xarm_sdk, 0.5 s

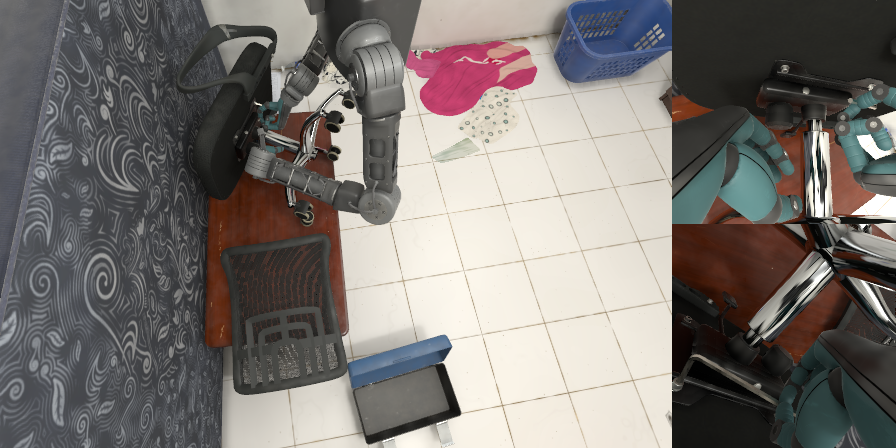R 315 -20 725, 92 -30 -25, -5 54 -84, 0, tips 18 38 106, 19 51 108, 7 45 63, -10 43 56. L 288 95 697, -69 -38 -62, -73 42 55, 22, tips 15 -29 124, 21 -66 126, 4 -66 125, -12 -66 122. Base. Camera 322 794 1839, -12 -32 -94, -95 32 1
right.set_servo_cartesian([315.5, -20.1, 724.5, -106.6, 28.9, -116.0])
right.set_gripper_position(0)
right.move_thumb(17.7, 38.1, 106.5)
right.move_index(19.3, 50.6, 107.5)
right.move_middle(6.6, 45.1, 62.9)
right.move_ring(-9.9, 43.3, 55.6)
left.set_servo_cartesian([287.6, 94.7, 696.7, 138.7, -34.1, -93.7])
left.set_gripper_position(198)
left.move_thumb(15.2, -28.5, 124.3)
left.move_index(21.0, -65.6, 125.7)
left.move_middle(4.1, -66.0, 125.2)
left.move_ring(-12.4, -66.2, 121.7)
base.move(0.0, 0.0, 0.0)

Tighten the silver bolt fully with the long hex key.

right.set_servo_cartesian([312.7, -32.8, 741.0, -105.8, 40.8, -117.1])
right.move_thumb(20.7, 56.1, 94.5)
right.move_index(23.3, 35.5, 96.5)
right.move_middle(6.6, 45.2, 63.8)
left.set_servo_cartesian([287.9, 93.4, 696.7, 138.7, -34.2, -93.7])
left.move_thumb(15.2, -28.2, 124.4)
left.move_index(20.9, -65.6, 125.8)
left.move_middle(4.1, -65.7, 124.4)
left.move_ring(-12.5, -65.6, 121.7)
base.move(0.0, -0.1, 0.0)
